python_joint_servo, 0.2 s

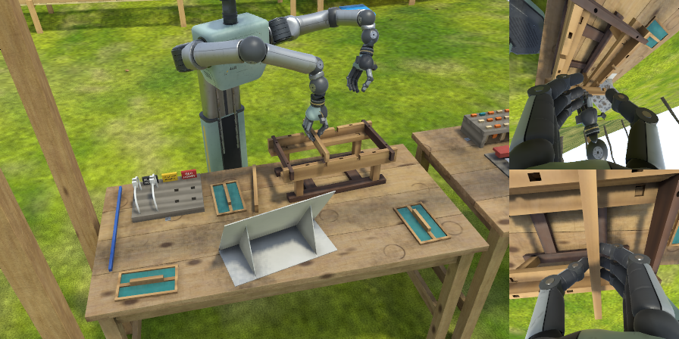R joints 108 -16 -118 78 -63 24 -64, 472 134 251, -1 -4 -100, -35 -93 4, 10, tips 0 -14 144, 23 14 146, 0 13 146, -23 13 146. L joints 120 96 -106 114 -74 25 -65, 449 405 378, 30 -50 -81, 95 9 30, 33, tips 0 27 145, 23 -25 146, 0 -24 146, -23 -25 147. Torso joints 827. Base. Camera 1688 -946 1251, -69 43 -59, 56 82 -6
right.servo_j([1.891, -0.284, -2.058, 1.370, -1.099, 0.425, -1.112])
right.gripper.move(0.010)
right.move_thumb(0.000, -0.014, 0.144)
right.move_index(0.023, 0.014, 0.146)
right.move_middle(0.000, 0.013, 0.146)
right.move_ring(-0.023, 0.013, 0.146)
left.servo_j([2.092, 1.670, -1.856, 1.983, -1.299, 0.431, -1.127])
left.gripper.move(0.033)
left.move_thumb(0.000, 0.027, 0.145)
left.move_index(0.023, -0.025, 0.146)
left.move_middle(0.000, -0.024, 0.146)
left.move_ring(-0.023, -0.025, 0.147)
torso.move(0.827)
base.move(0.000, 0.000, 0.000)

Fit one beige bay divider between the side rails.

right.servo_j([1.871, -0.288, -2.069, 1.376, -1.088, 0.405, -1.111])
right.gripper.move(0.000)
right.move_thumb(0.000, 0.012, 0.130)
right.move_index(0.023, -0.003, 0.140)
right.move_middle(0.000, -0.003, 0.139)
right.move_ring(-0.023, -0.005, 0.138)
left.gripper.move(0.034)
left.move_thumb(0.000, 0.027, 0.144)
left.move_middle(0.000, -0.025, 0.146)
left.move_ring(-0.023, -0.025, 0.146)
